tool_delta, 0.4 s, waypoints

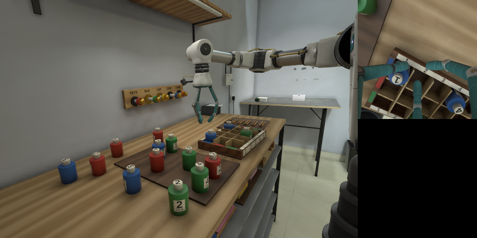R 101 189 761, 2 100 0, 66 -1 75, 33, tips 0 -23 199, 20 12 199, -20 12 200. Base. Camera 303, -1 23 97, 100 5 0

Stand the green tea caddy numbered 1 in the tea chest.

R554341507501502500499t500500500i500500500m500500500 B500500500
